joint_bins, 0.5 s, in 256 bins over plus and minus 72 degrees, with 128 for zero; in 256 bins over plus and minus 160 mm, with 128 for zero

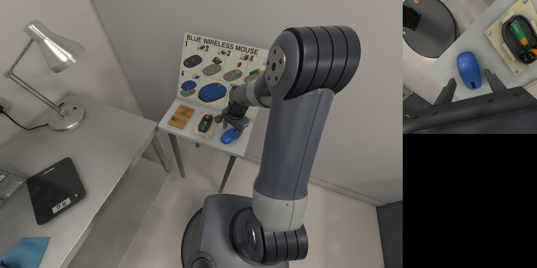R joints -15 38 98 -1 44 -128, 458 106 893, 0 -1 -100, 59 80 -1, 69. Torso joints 521. Base. Camera 10 166 1533, 53 10 -84, 18 -98 0

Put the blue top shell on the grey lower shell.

128 134 128 128 121 128 159 128 128 128 128
